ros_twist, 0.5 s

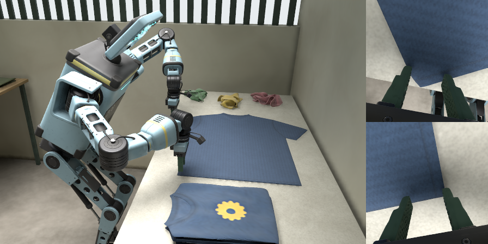R 483 -250 836, 1 0 -100, 1 -100 0, 44. L 363 246 831, 1 0 -100, 1 -100 0, 44. Base. Camera 652 -1358 1540, -13 90 -41, 99 15 0

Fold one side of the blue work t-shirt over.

right_twist: {linear: {x: -0.009, y: 0.006, z: -0.031}, angular: {x: 0.00, y: 0.00, z: 0.00}}
right_gripper: {position: 0.044}
left_twist: {linear: {x: -0.002, y: -0.002, z: -0.034}, angular: {x: 0.00, y: 0.00, z: 0.00}}
left_gripper: {position: 0.044}
cmd_vel: {linear: {x: 0.000, y: 0.000}, angular: {z: 0.000}}
